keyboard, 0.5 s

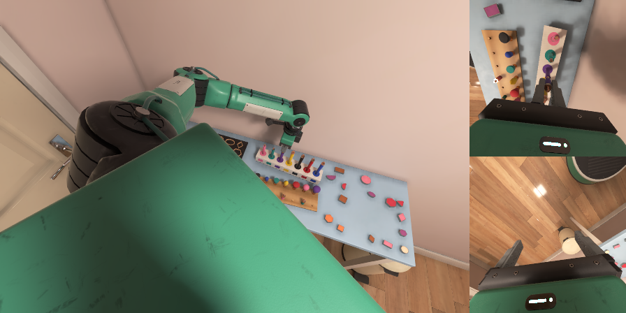R 623 608 -293, 0 100 0, -62 0 79, 110. L 214 723 511, -2 100 1, 42 0 91, 13. Base. Head 52 57. Camera 863, 0 84 54, 100 0 0

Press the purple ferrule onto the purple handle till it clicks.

L> f20 x13
